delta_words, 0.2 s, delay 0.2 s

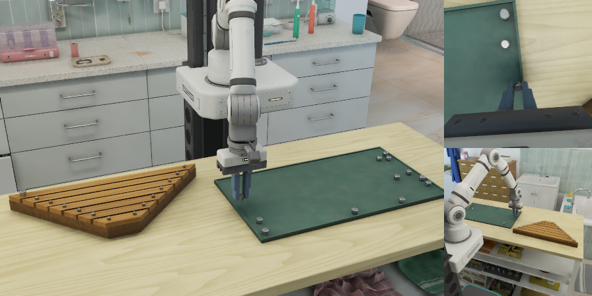R 50 699 1143, 0 100 0, -94 0 -35, 14. Base. Camera 746, 0 45 89, 100 -1 0

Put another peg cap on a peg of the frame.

R left 91 up 33 near 5 tipaway 0 close 14 B500500500
